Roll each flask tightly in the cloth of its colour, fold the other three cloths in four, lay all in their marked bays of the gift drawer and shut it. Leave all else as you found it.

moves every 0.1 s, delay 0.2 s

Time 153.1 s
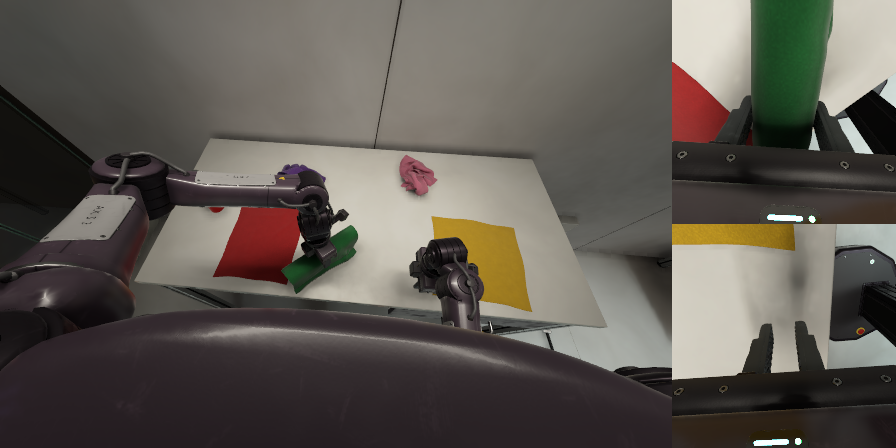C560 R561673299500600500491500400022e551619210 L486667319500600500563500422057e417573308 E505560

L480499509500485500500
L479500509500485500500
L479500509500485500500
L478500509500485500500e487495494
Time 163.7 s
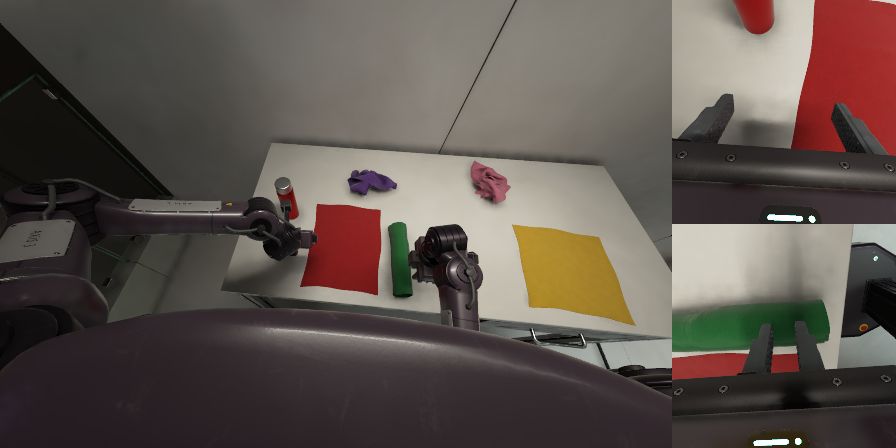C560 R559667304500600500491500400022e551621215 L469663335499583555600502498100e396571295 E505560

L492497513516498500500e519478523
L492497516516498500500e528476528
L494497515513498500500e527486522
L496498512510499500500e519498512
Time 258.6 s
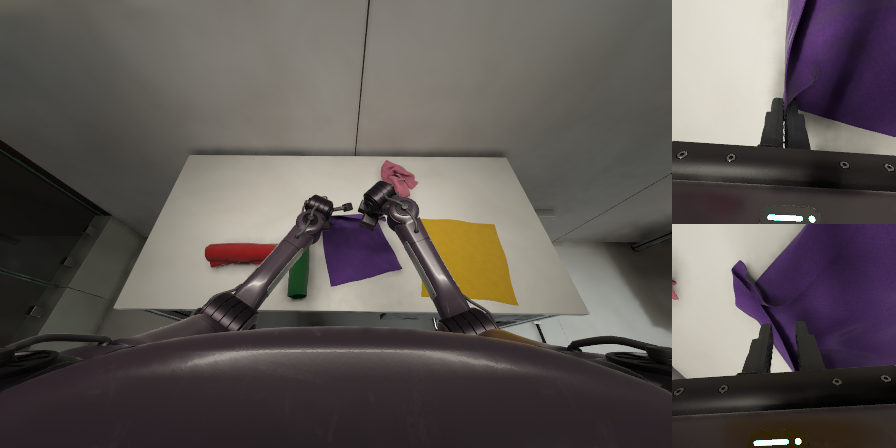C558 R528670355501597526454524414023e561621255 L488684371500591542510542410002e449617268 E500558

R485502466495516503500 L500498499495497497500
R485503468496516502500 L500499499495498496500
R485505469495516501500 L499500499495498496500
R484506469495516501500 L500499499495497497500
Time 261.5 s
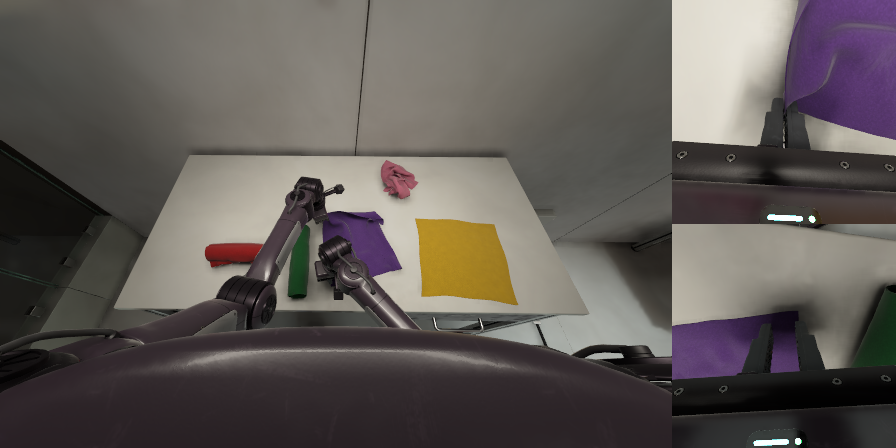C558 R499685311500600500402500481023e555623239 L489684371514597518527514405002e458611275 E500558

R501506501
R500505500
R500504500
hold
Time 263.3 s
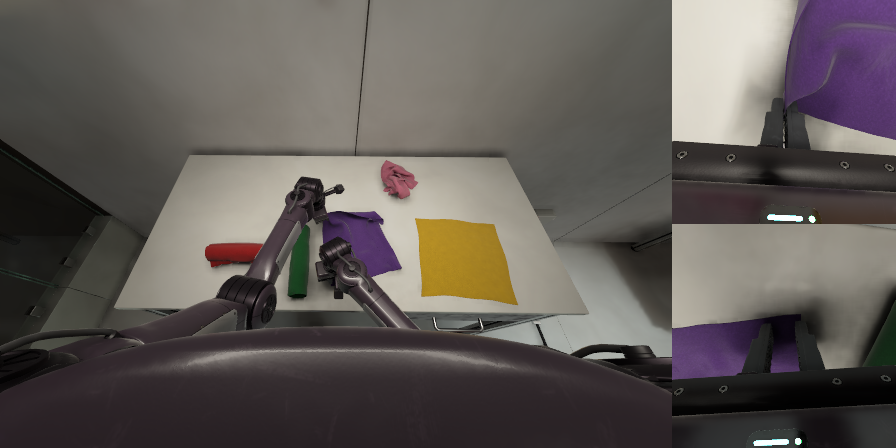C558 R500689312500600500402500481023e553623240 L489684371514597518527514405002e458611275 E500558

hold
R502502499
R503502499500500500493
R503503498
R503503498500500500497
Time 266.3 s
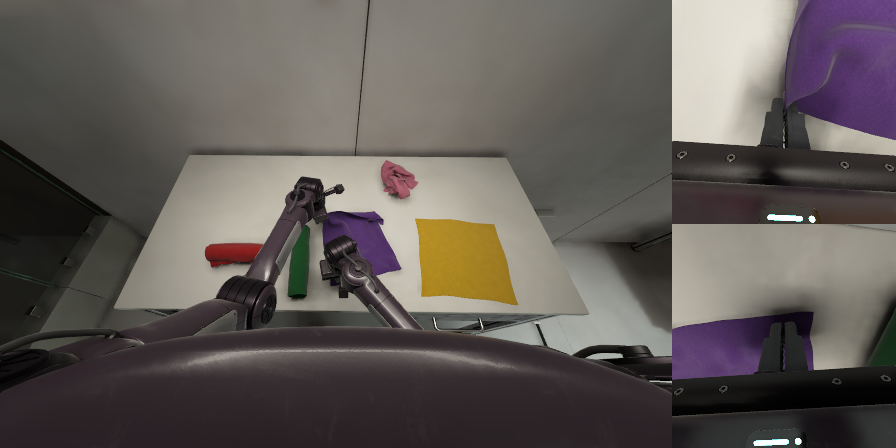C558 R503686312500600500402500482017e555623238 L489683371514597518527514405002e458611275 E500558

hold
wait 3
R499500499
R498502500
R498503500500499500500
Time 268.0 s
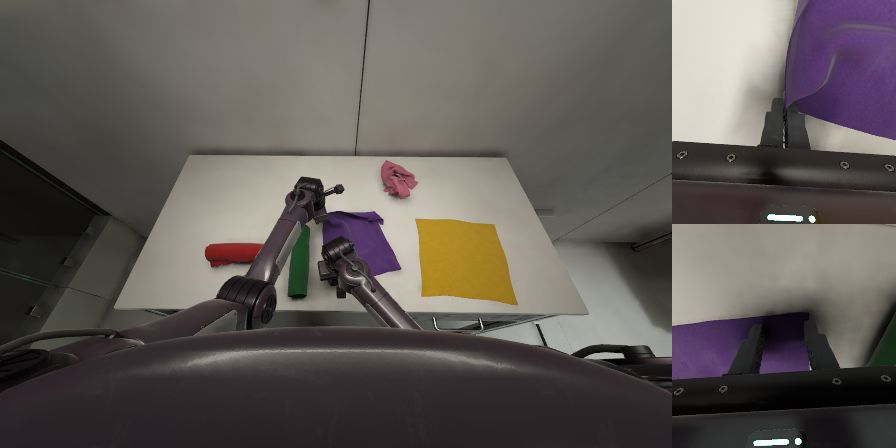C558 R501688312500600500402500481040e554623239 L489684371514597518527514405002e458611275 E500558

R500504499
R501504498
hold
hold
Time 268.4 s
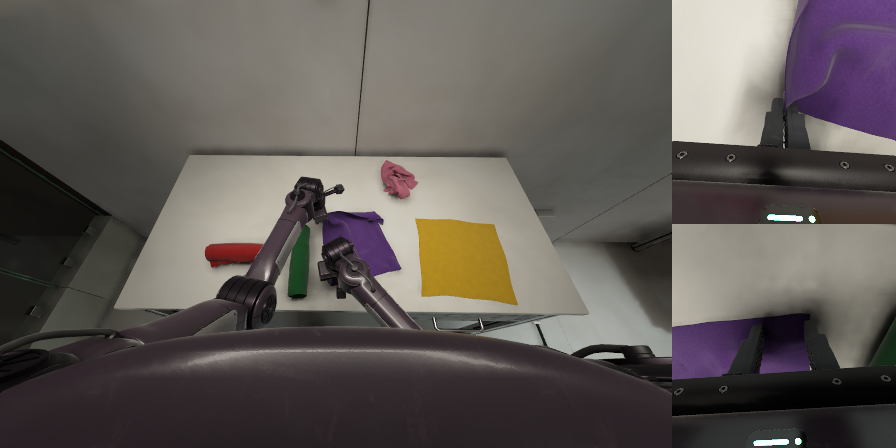C558 R501689313500600500402500481040e554623239 L488684371514597518527514405002e458611275 E500558

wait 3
R501504498500500500493
R502504499
R504503499
R505503499500500499504 L500499499
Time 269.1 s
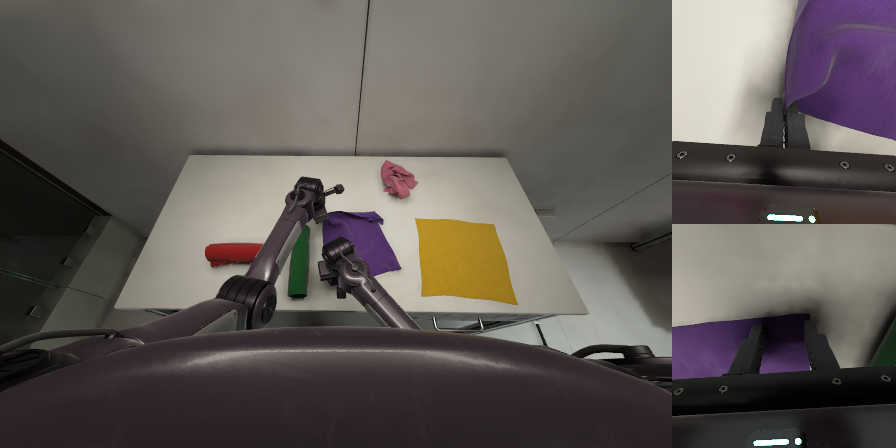C558 R501689313500600501402500481040e554623239 L489683371514597518527514405002e458611275 E500558

R504504499499500500493
R505504499
R505504498
R505504498500500499504
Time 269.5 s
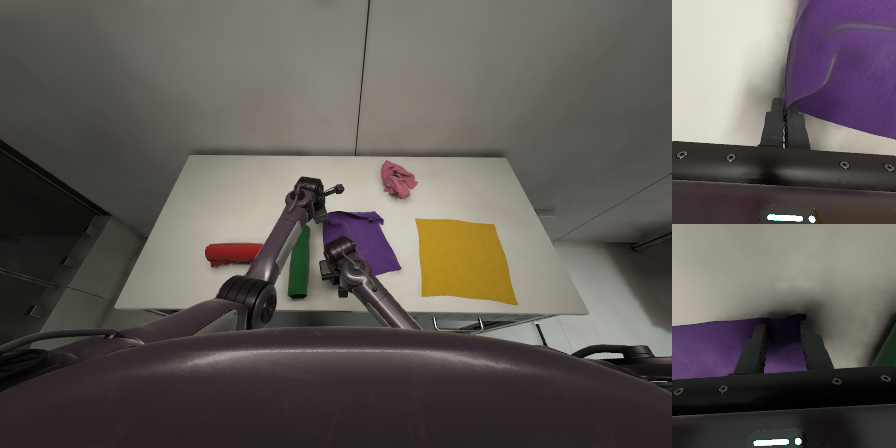C558 R503689313500600500402500481034e554623239 L489683371514597518527514405002e458611275 E500558

R505504498
R505505498500500500493
R504505498500500500493
hold
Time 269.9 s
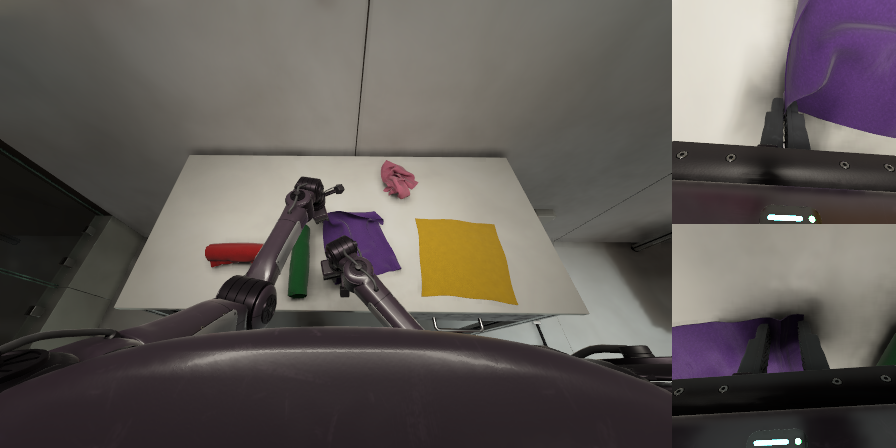C558 R504689314500600500402500481028e554623239 L489683371514597518527514405002e458611275 E500558

R503504497
R503504497499500499493
hold
hold
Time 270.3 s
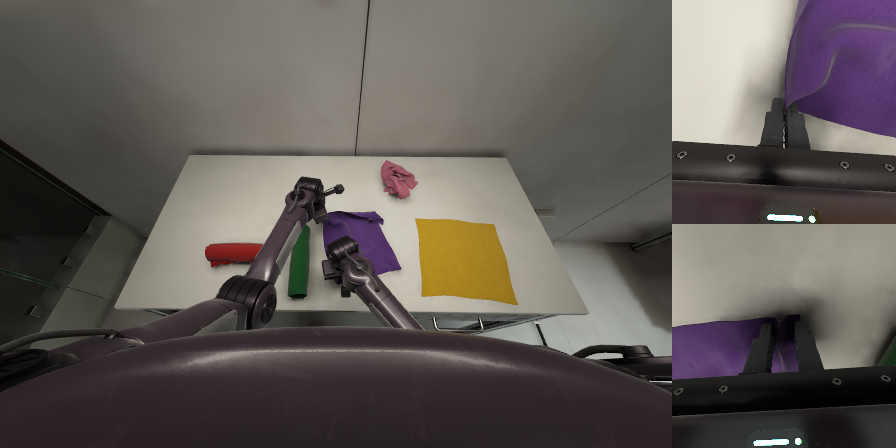C558 R504689314500600500402500481021e555623239 L489683371514597518527514405002e458611275 E500558

R502504497500501500504
R501504498500500500495
hold
R502504497500500500495
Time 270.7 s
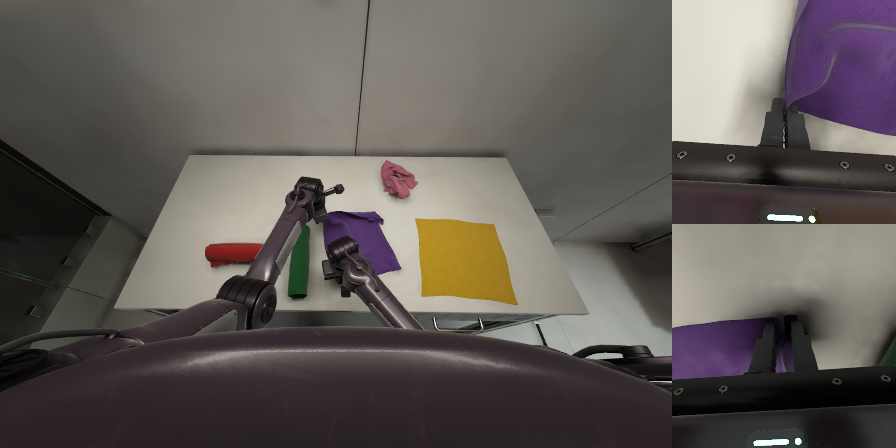C558 R504689314500600500402500481014e555623239 L489683371514597518527514405002e458611275 E500558

hold
hold
R501504498499500499497
hold
R500504498500500500497
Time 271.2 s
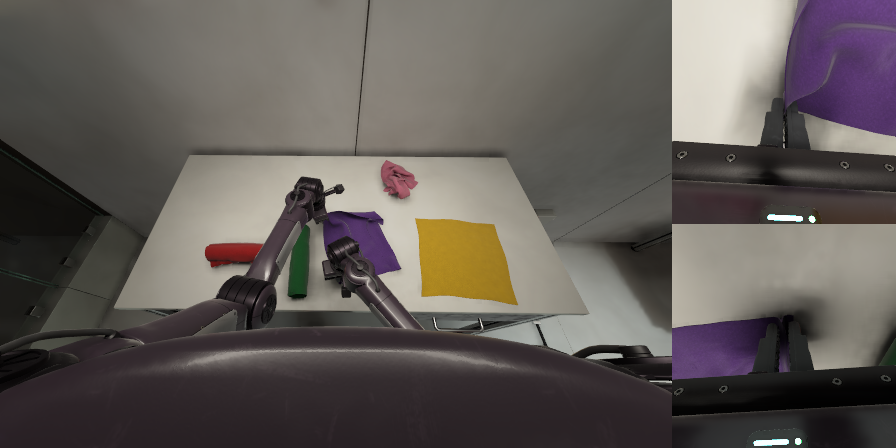C558 R504689314500600501402500481004e555623239 L489683371514597518527514405002e458611275 E500558

hold
hold
R501501497 L500497499500499500500
R501497497501500500500 L500493499
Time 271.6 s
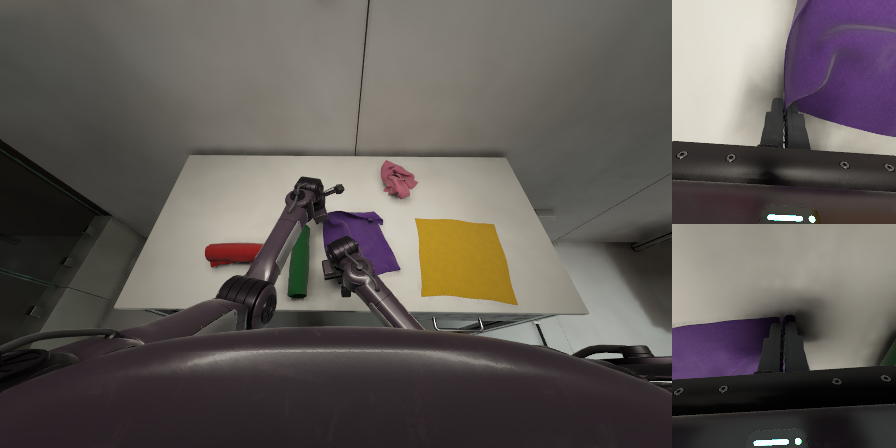C558 R504689314500600500402500481003e555623239 L488683371513597518527514405002e458611275 E500558

R501488497503499500504 L499488498500497501500
R501479496505498500500 L499483498501496502500
R502471496506496499500 L499477498502495503500
R504466497507496499500 L499473498502494504500
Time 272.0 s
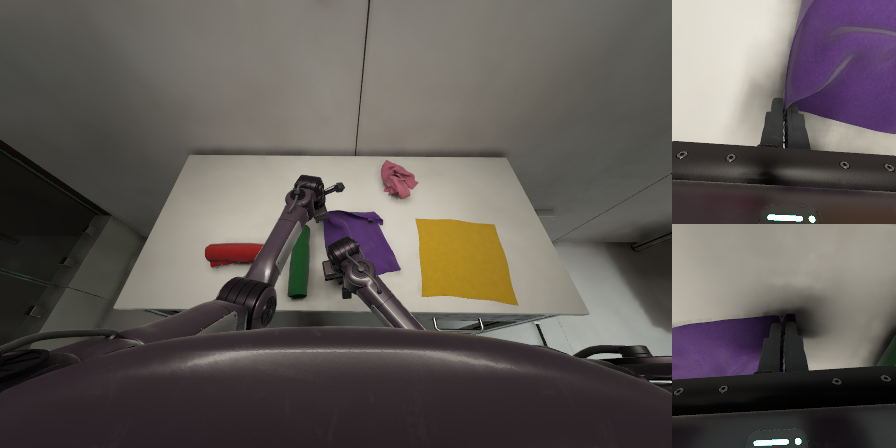C558 R505686312500600504402501480002e559623236 L488680370512598519530514406002e458612273 E500558

R505463499508496499500 L499472498503493504500
R506463500508495499500 L499471498503493503500
R506462501508494499500 L499469498504492502500
R507462502509493498500 L499467499505491500500
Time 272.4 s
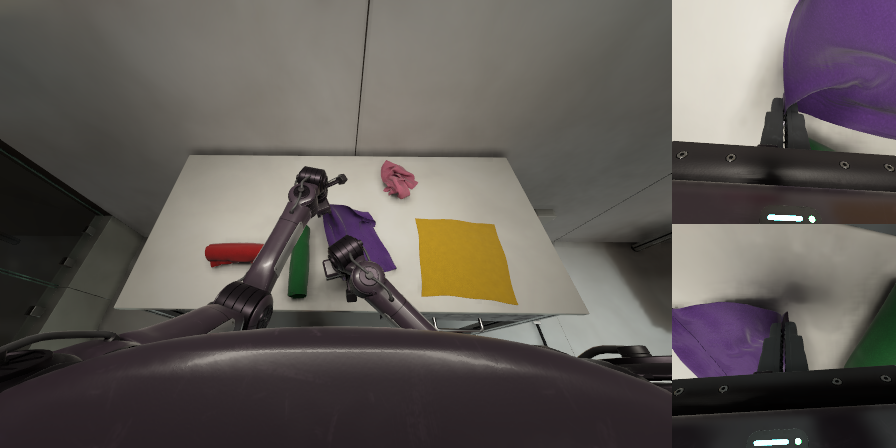C558 R506670312501599515404505474003e569622237 L488668370505597524538520410002e455614272 E500558

R510463503510492497500 L499466498506490498500
R513464504511492497500 L500465498508490497500
R515465505511491496500 L500464499508489496500
R516465506511491496500 L500464499508489496500
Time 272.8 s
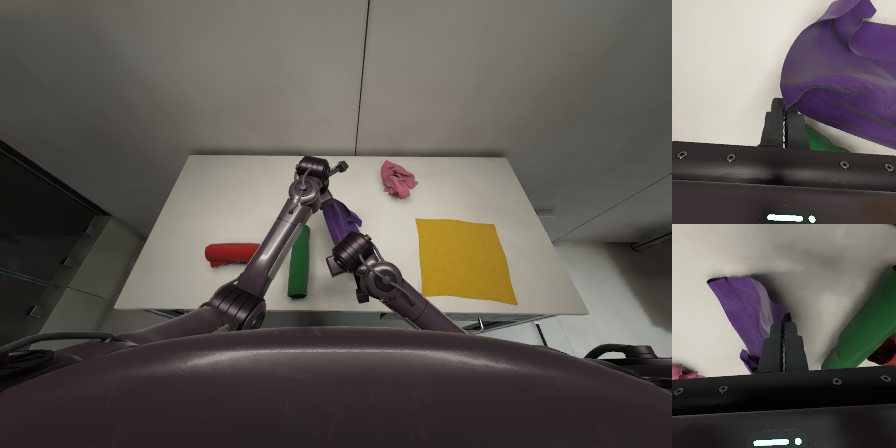C558 R511654314501595530407512464003e580619241 L488653370502595532551527418002e450615270 E500558

R517466507511491496500 L500465499509489496500
R518467508512491496500 L499467500509489495500
R520468509510490495500 L499468501508489494500
R521469511508489493500 L499469501508489494500
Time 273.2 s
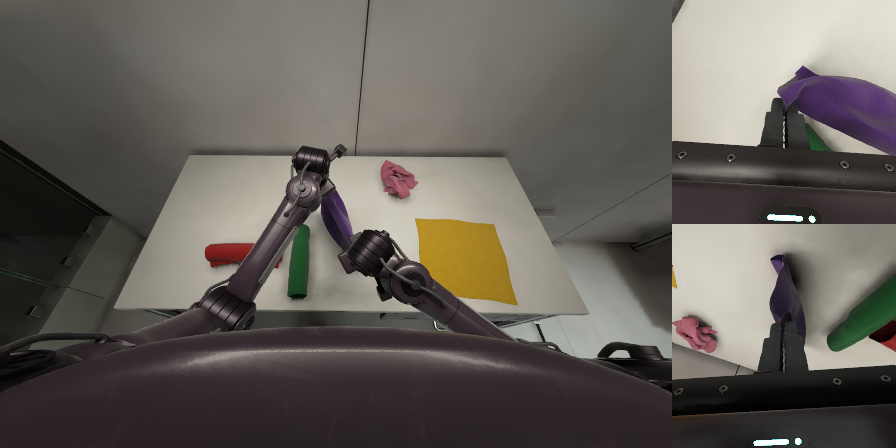C558 R518638317501589546414525455003e592614244 L488638370501589545565533432002e445616270 E500558

R520471514507489493500 L499472500507489494500
R520473517506490492500 L498474501506490493500
R521475520505491492500 L498475502505491493500
R521477523505491492500 L499477501505491494500
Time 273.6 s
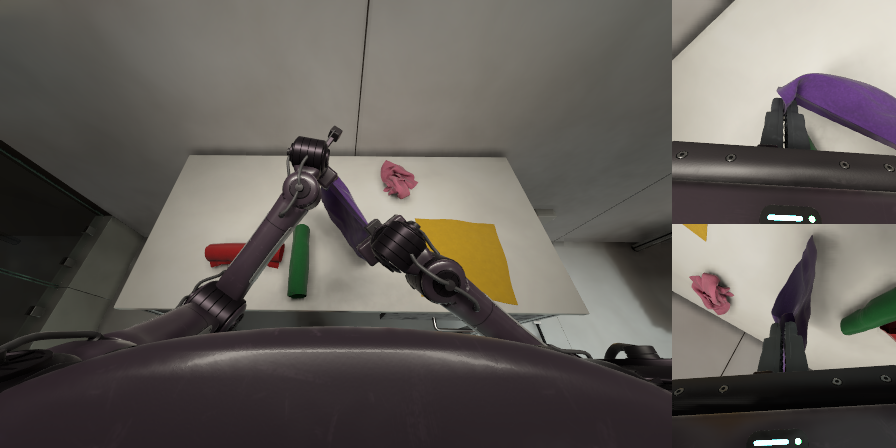C558 R527625323500582557426538445003e592614239 L488625371502584555579533447002e441614273 E500558

R520479525505491493500 L499479501506491494500
R520480527505491493500 L499481501506491493500
R519483528505491492500 L499482501505490493500
R517485530505490491500 L498484501505489493500
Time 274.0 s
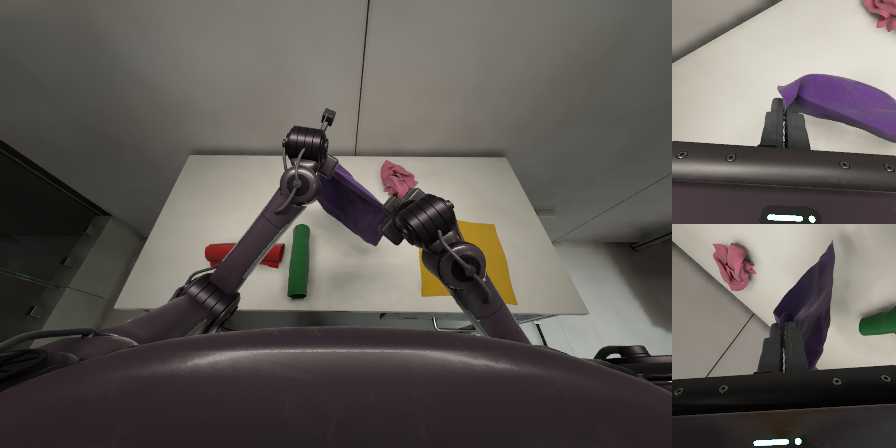C558 R537615334501578562439550438003e579620236 L488615371502579562588528461002e438612276 E500558

R515488531504488490500 L499488501505490492500
R513491532503488488500 L500491501504491492500
R512492533503488488500 L500493500502491492500
R511493534503488488500 L500494501502491491500
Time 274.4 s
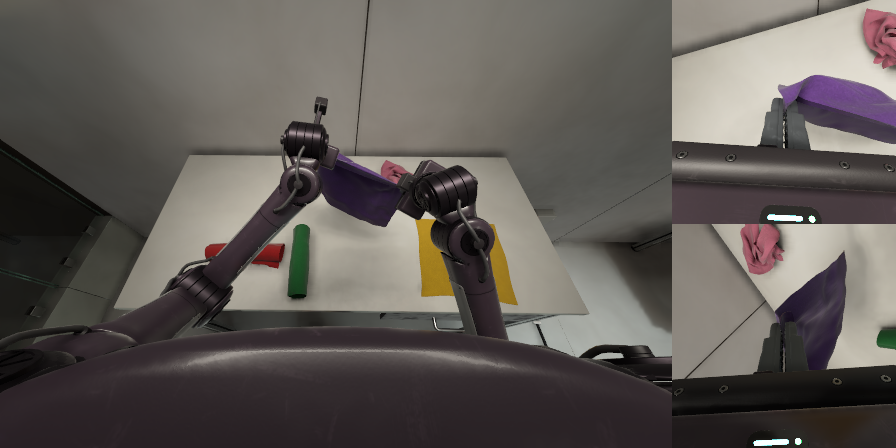C558 R545610348500575567458561432003e567622243 L488609372501574567595519477002e435610279 E500558

R509495533503488488500 L500494501502491491500
R508495532502488489500 L499495501502491492500
R505496528502490491500 L499496501502493494500
R503497523502492492500 L499498500501494495500
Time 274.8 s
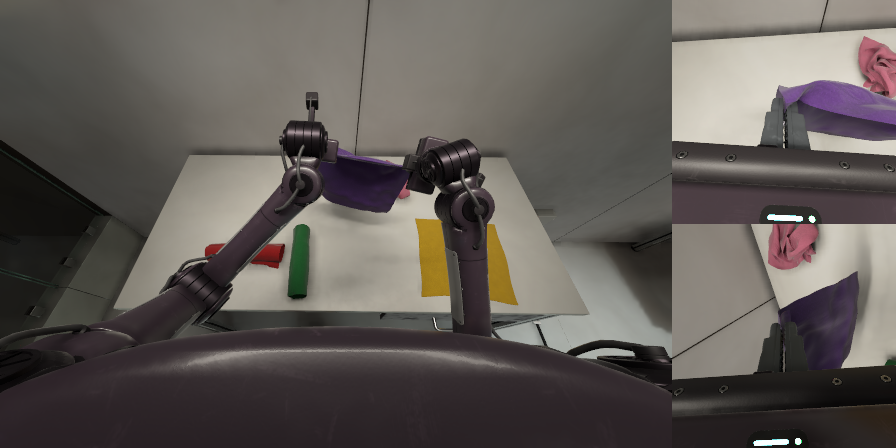C558 R550607363501572569484569429003e560621255 L488606373501572570599507491002e435609280 E500558

R502498515501495495500 L500499499501496496500
R501499507501497497500 L500499499501498498500
R500499502
L499498498500499500500
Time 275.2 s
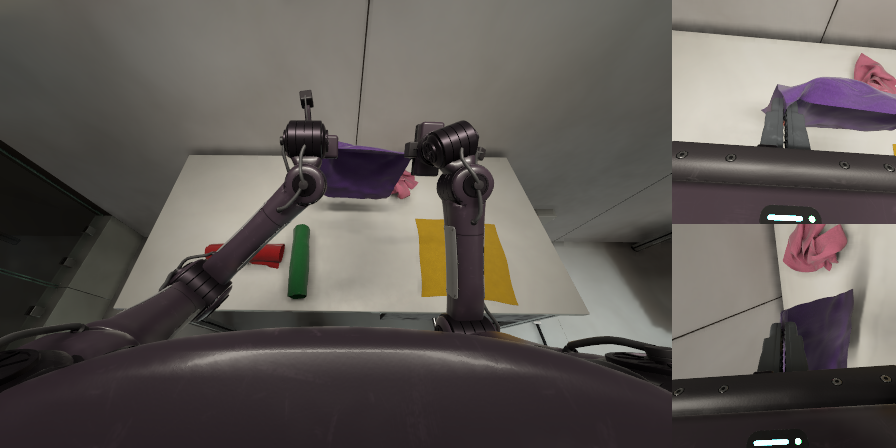C558 R551606373500571571498571429003e560619260 L488606374501571571600500499002e435609280 E500558

hold
hold
hold
hold
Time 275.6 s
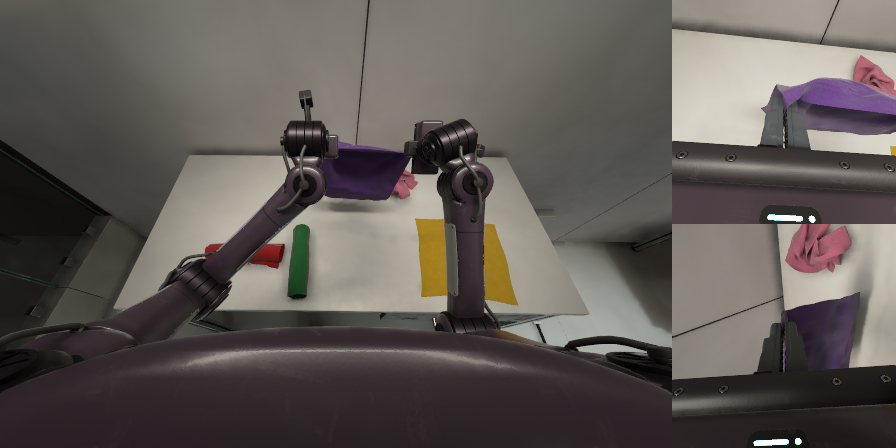C558 R551607373501570571499571430003e561619261 L488606374501571571600500499002e435608281 E500558

hold
hold
hold
hold
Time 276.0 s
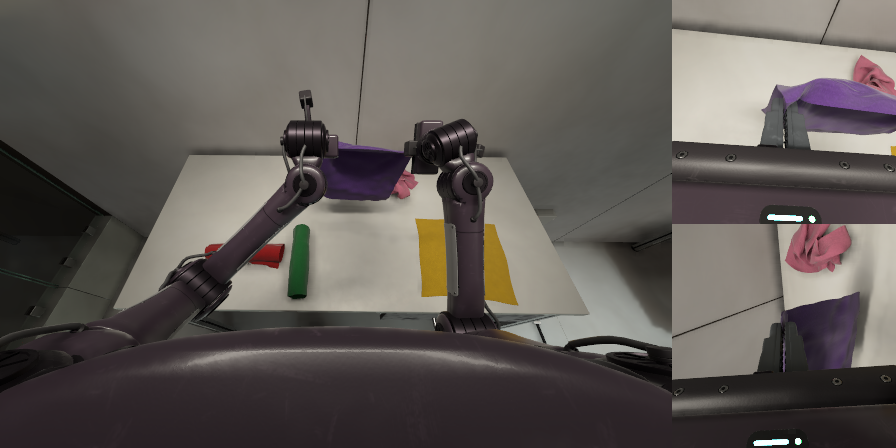C558 R551607373501570571499571430003e561619261 L488606374501571571600500499002e435608281 E500558

hold
hold
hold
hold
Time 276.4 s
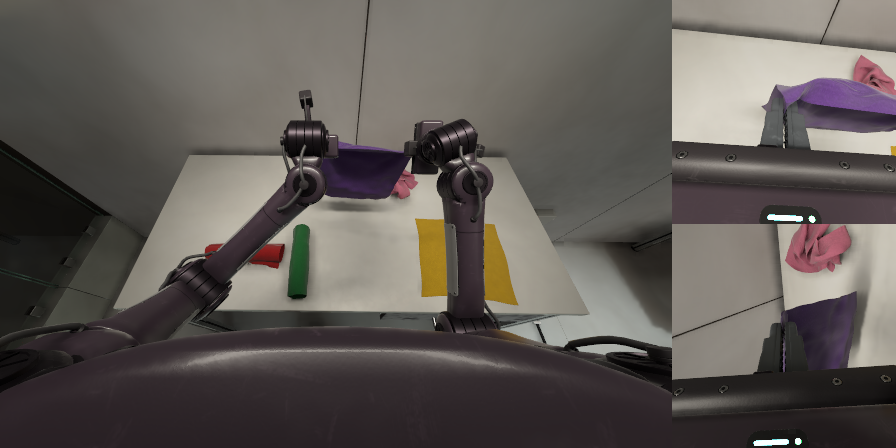C558 R551607373501570571499571430003e561619261 L488606374501571571600500499002e435608281 E500558

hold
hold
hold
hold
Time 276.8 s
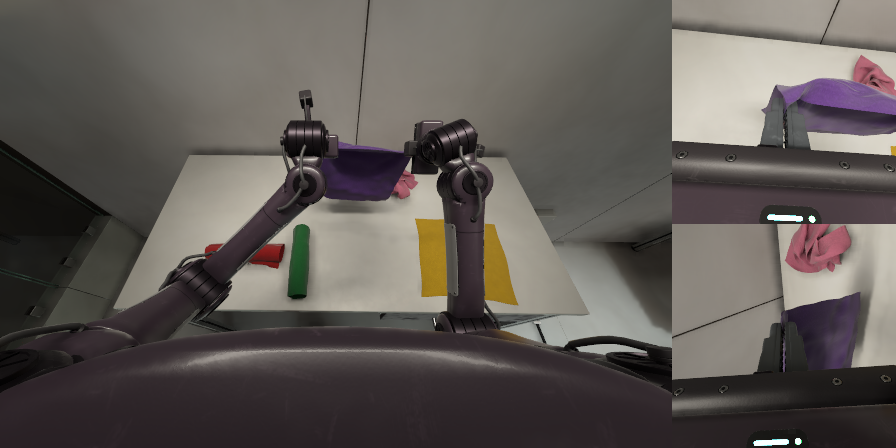C558 R551607373501570571499571430003e561619261 L488606374501571571600500499002e435608281 E500558

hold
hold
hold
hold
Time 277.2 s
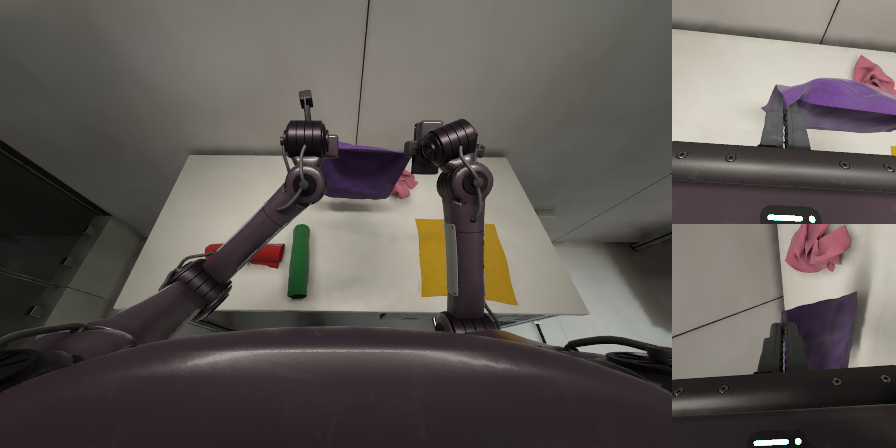C558 R551607373501570571499571430003e561619261 L488606374501571571600500499002e435608281 E500558

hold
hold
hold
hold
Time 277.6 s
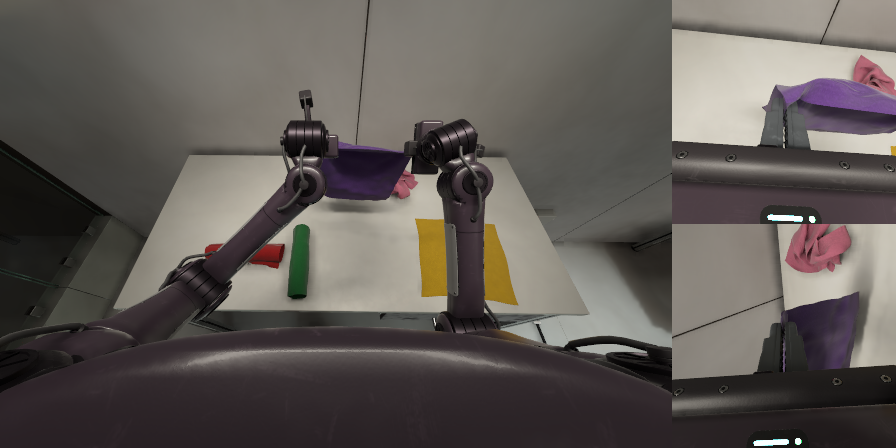C558 R551607373501570571499571430003e561619261 L488606374501571571600500499002e435608281 E500558

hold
R500501498 L499501499500499499500
R500503499 L499502498500497497500
R499506499 L499504498500495495500
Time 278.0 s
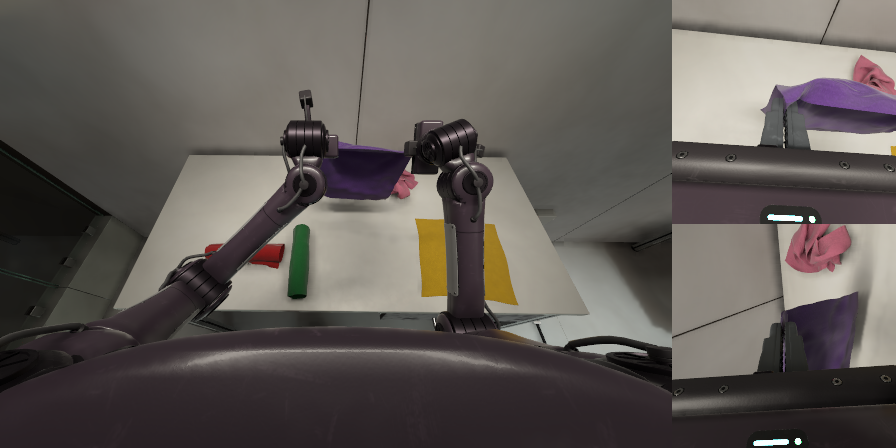C558 R551607373501570571499571430003e561619260 L488606374501571571600499500002e435609281 E500558

R499510499 L499507498500493493500
R500514498 L499511498500491491500e512505494
R500516499 L499513497500489489500
R500516499499500500500 L500514496500487489500
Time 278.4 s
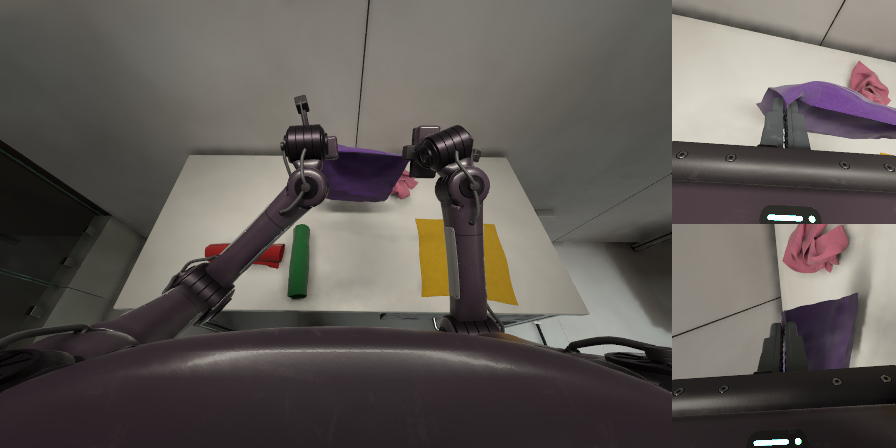C558 R551611373501570571499571430003e563620258 L488609374501571571599488510002e438610278 E500558

R500517498 L499514496500487489500
R500517498 L498515495500487488500
R500517496 L498515493500487488500
R501517491499500500500 L498515490499487488500
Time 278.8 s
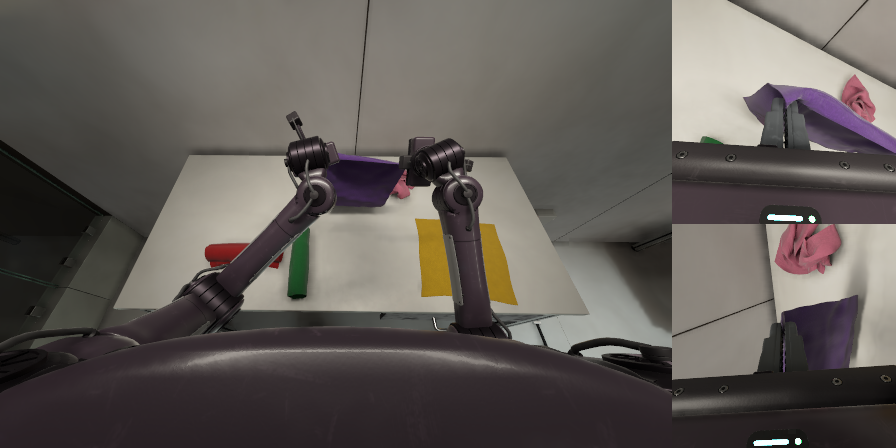C558 R550619373500571570499570429003e566620255 L488616372501571570592471528002e442614274 E500558

R501517486498500500500 L498515486498486488500
R501517482497500499500 L498515482498486489500
R501516480 L498516479498487489500
R500515480498500500500 L498517479498488490500
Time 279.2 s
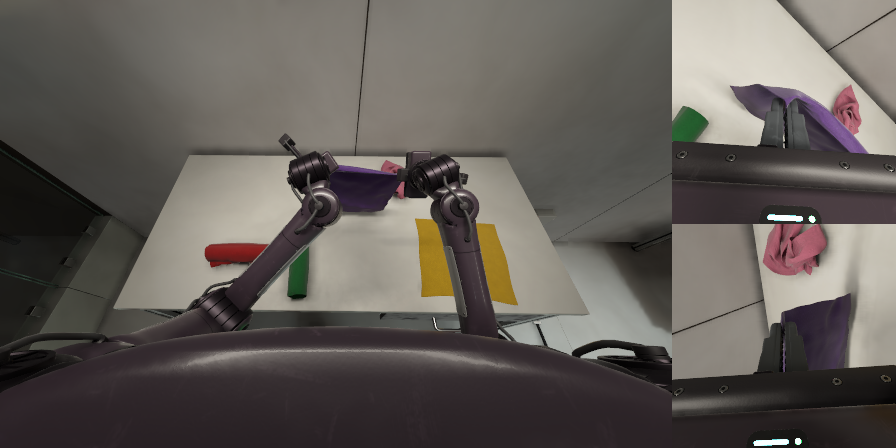C558 R550627368500573568499568427003e568621249 L488623367500573569578456546002e445617268 E500558

R500516481498500500500 L498517479498489491500
R501517481497501499500 L498517480498492494500
R501519480497501499500e505500484 L498517482498495496500
R501519480497500500500e502500483 L498517481497496497500
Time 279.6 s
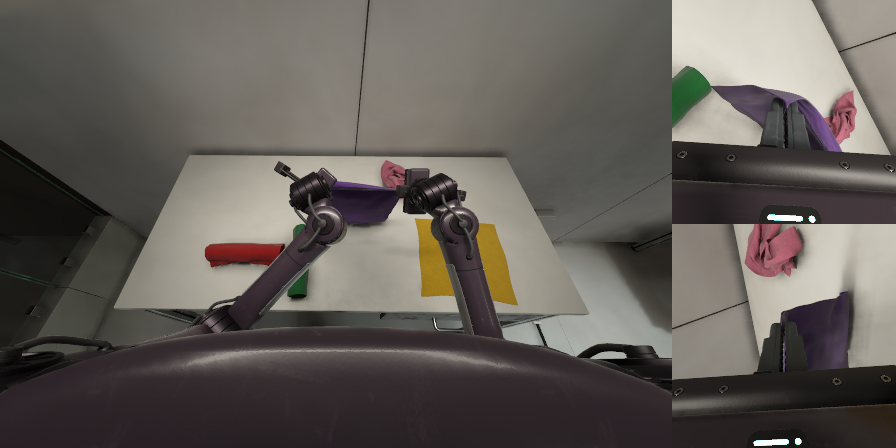C558 R550635360500575566500566425003e571622241 L488631358500575566563449558002e447620260 E500558

R500519480497500500500e505499484 L497518480497496498500
R501518481497500499500 L498518480497497498500
R501518481497501499500 L498519479498497498500
R501517482497501500500 L498518479498496498500
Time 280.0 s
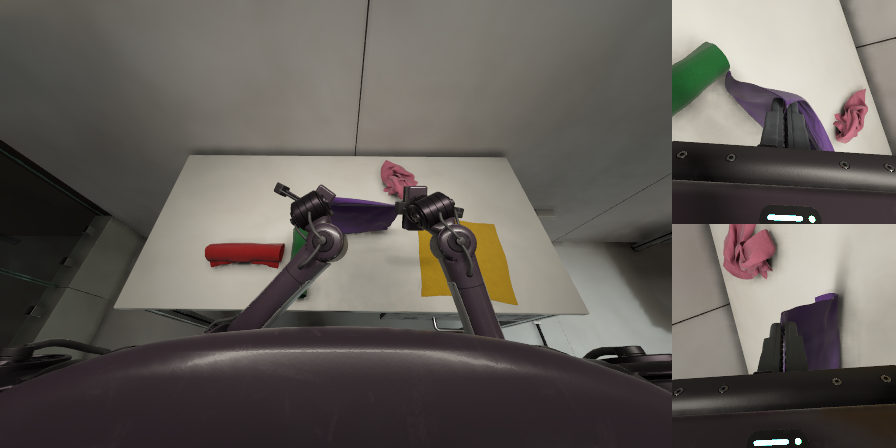C558 R550643352500578563500563422003e573621232 L488640350501578562558449563002e447622251 E500558

R501516482497500500500 L498518479498496498500
R501517482497500499500 L498519480497497498500
R501517482497501499500 L498519480497497498500
R501517481497500499500 L498519479497497498500
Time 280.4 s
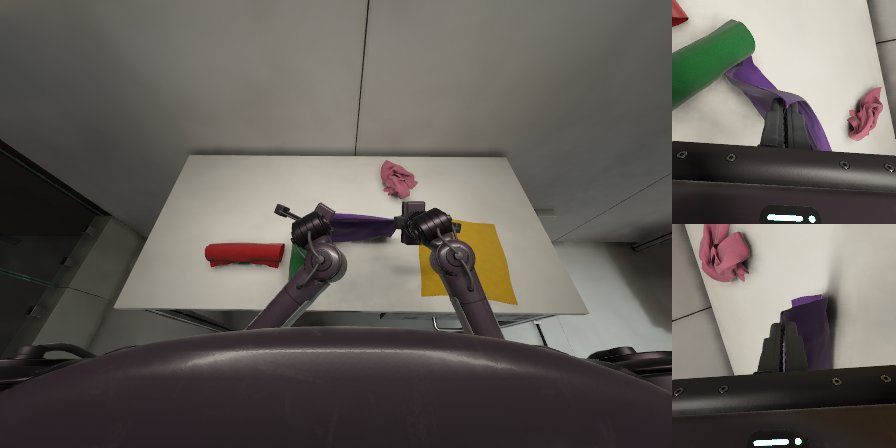C558 R550651345500581559500559419003e576620226 L488648341501580560553449568002e447623241 E500558

R501517480497500499500 L498518480497498499500
R501518480497501500500 L498518480497499500500
R501518481497501500500 L498519479497499500500
R501519481497500499500e503496489 L498520479497500500500
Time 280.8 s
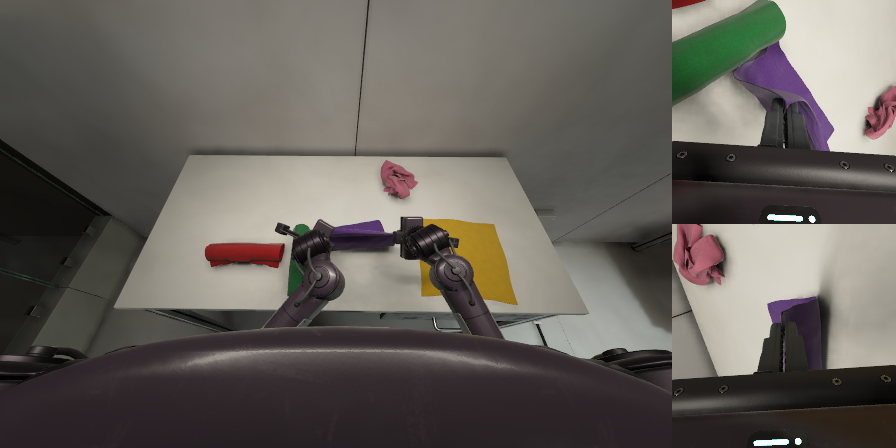C558 R550659337500583556500556417003e579618221 L488657333501583556550452572002e446623232 E500558

R501519481497500499500e502496489 L497519480497500500500
R501518480496501500500e504495490 L497519480497500501500
R501517480496501500500e505495491 L498519480497499501500
R501518480497500499500e505495491 L498519479497499500500
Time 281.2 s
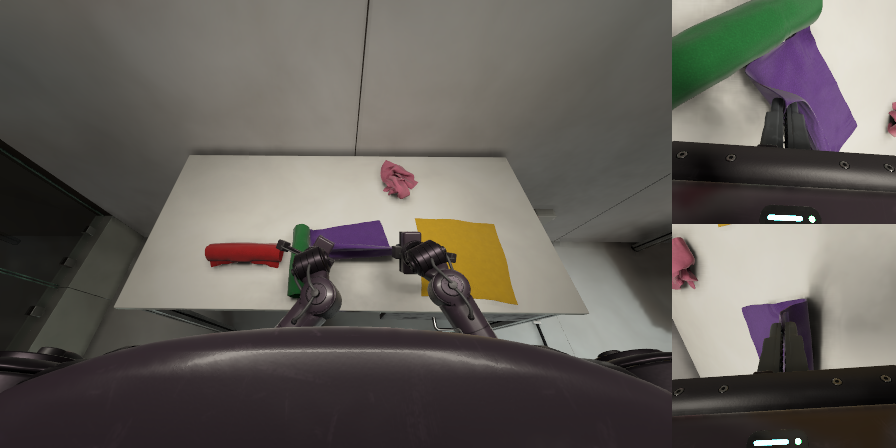C558 R550668329500586551499551414003e581616215 L488666324501586551550455574002e445622224 E500558

R501517480497500499500 L498519478497500500500
R501516479496500499500 L498518478497500500500
R501515479496500499500 L497517478496500501500
R501515479496501500500 L497517477496500501500
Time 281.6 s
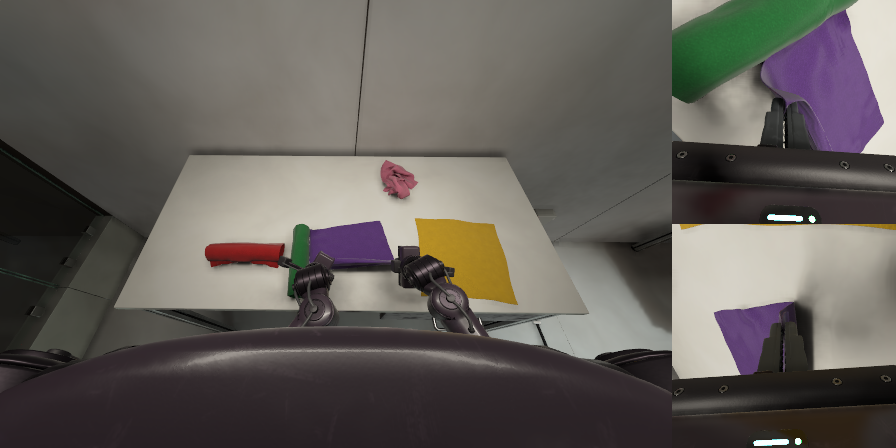C558 R550675320500588547500547412003e583613211 L488674315501588548550458576002e444621217 E500558

R501514479496501500500 L498517476496500500500
R501513479496500499500 L498516477496500500500
R501512479496500499500 L498514478496500501500
R501509482497501499500 L498512480497500501500
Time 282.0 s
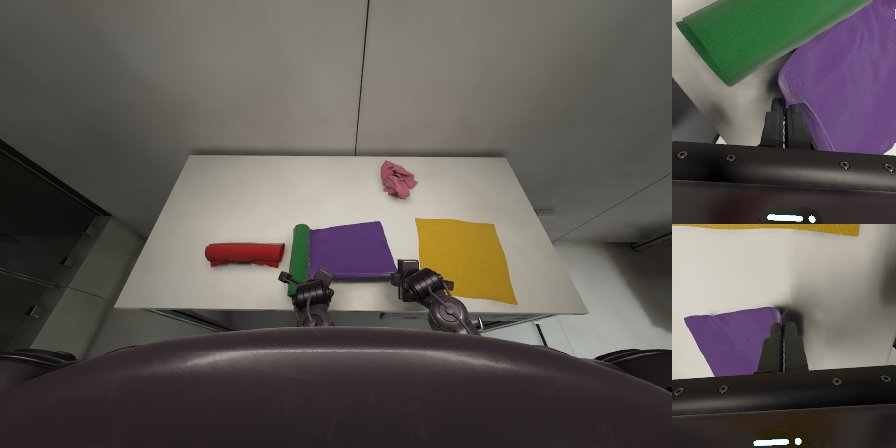C558 R550682311499591542500542409003e584611207 L488682305501591542550463578002e443618211 E500558

R501507485497501499500 L498510484497500500500
R501505490 L498506489
R501503494499500500500 L498504493
R501501497499500500500 L498502496499500501500
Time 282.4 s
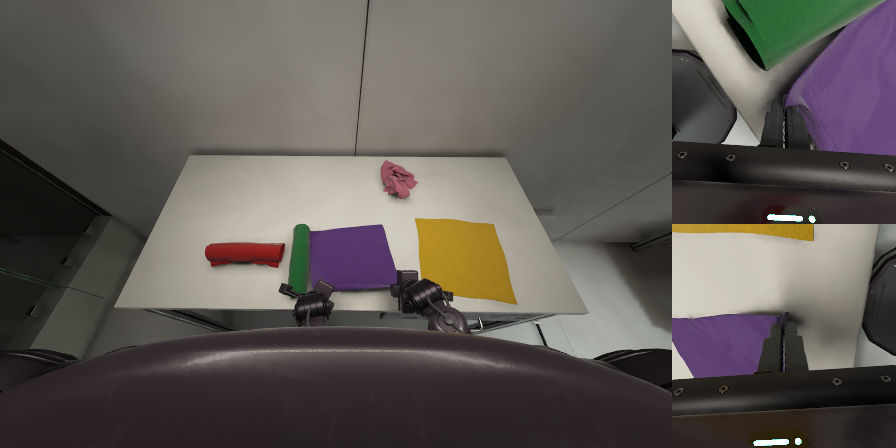C558 R550685305500592538499538408003e585609205 L488686299501592539550466580002e443617207 E500558

hold
hold
R502500499
R503499498 L499500498
R505499496 L501500496
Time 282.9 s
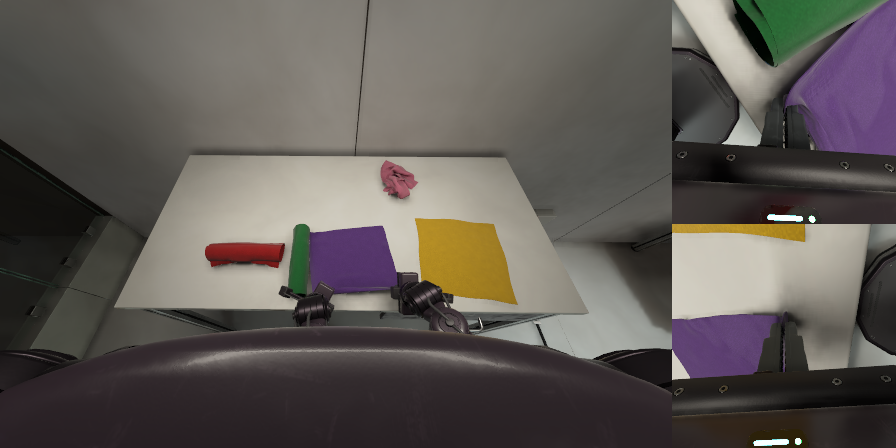C558 R550686304499593537499537407003e585609204 L488686298501592538550467580002e443617207 E500558

R506499495 L503500494
R508499495 L505501493
R509499494 L506501492
R510499492 L506500492
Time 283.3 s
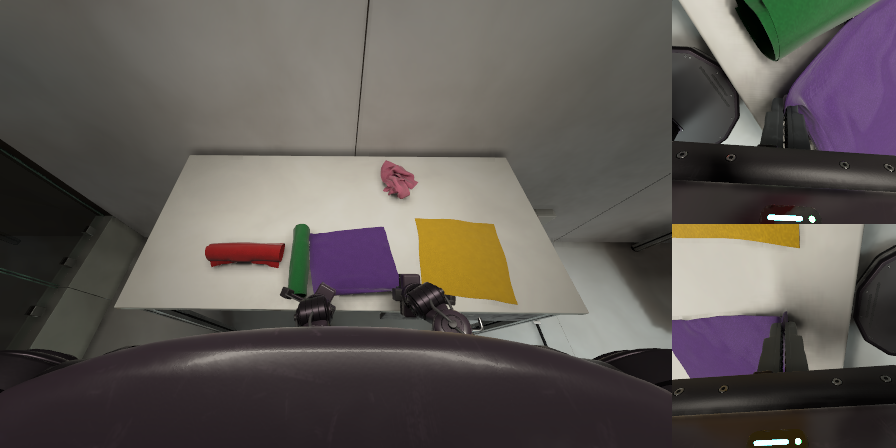C558 R551686303499593537500537407003e585608202 L489686296501592538550467580002e443617206 E500558

R510499492 L506500492e500500501
R510499492e500495492 L506500492
R509499493e500495492 L506500492
R508499494e501495494 L505501493
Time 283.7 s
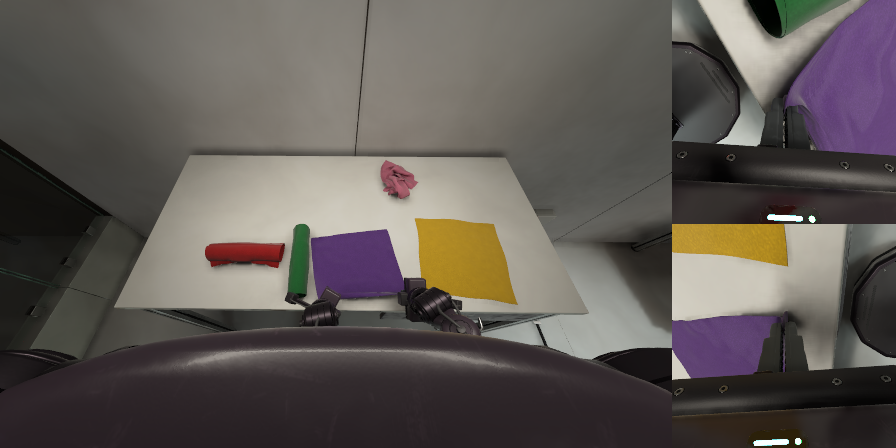C558 R555686300499593537499537407003e586605199 L493686293501592538550467580002e444617206 E500558

R507499496 L504500495
R505500497 L502500496
R503499498
R502499499
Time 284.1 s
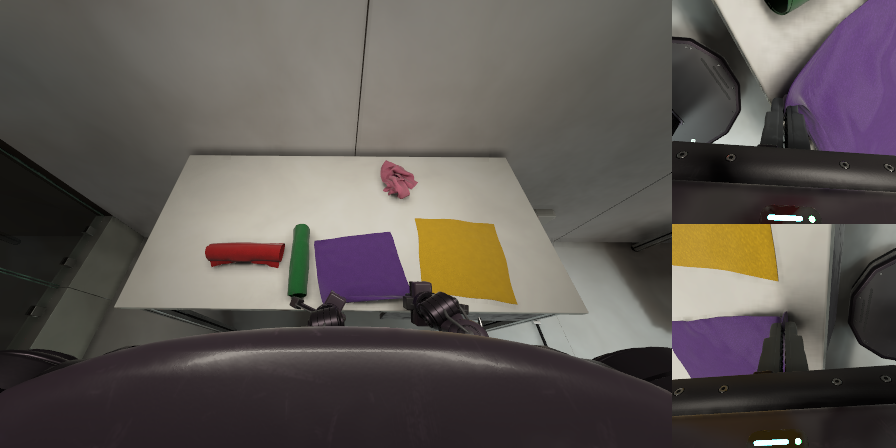C558 R558686297499593537499537407003e586604197 L496686291501592538550467580002e445616206 E500558

hold
hold
Le491504508
L499500499e475509522
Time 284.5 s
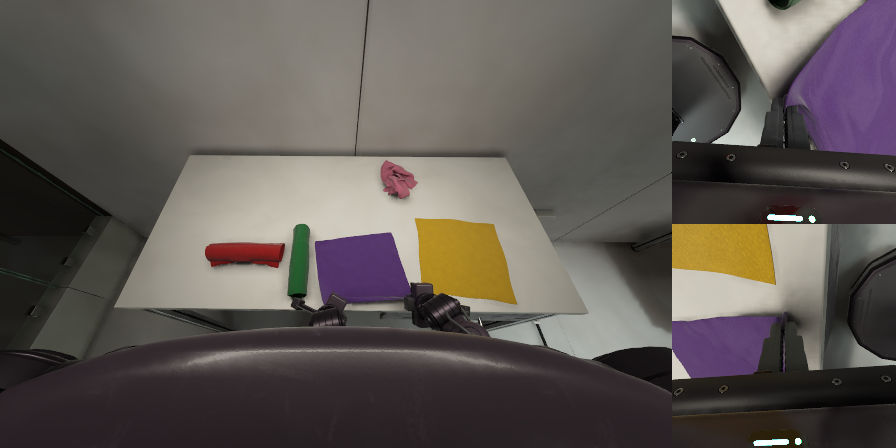C558 R558686297499593537499537407003e587603196 L496686290501592538550467580002e445616206 E500558

Le466511534
Le465509538
L497501500e468506539
Le471503540
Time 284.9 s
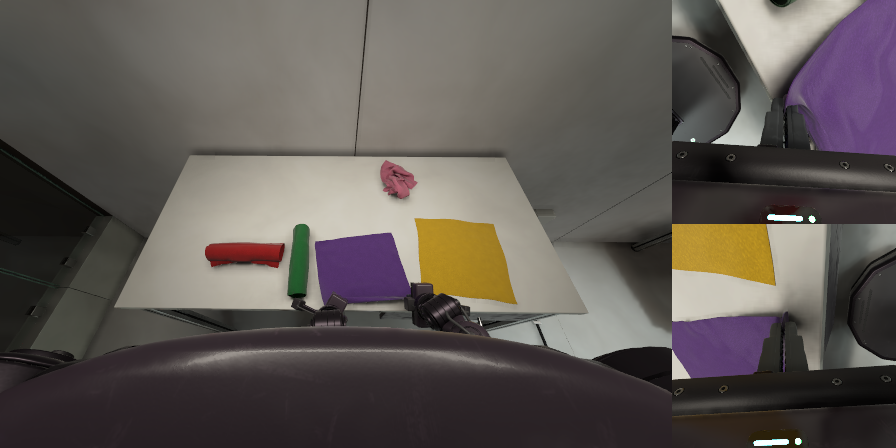C558 R558686297499593537499537407003e587603197 L496686290501592538550467580002e433620218 E500558

Le473500539
Le476497538
Le479495536
Le481493533
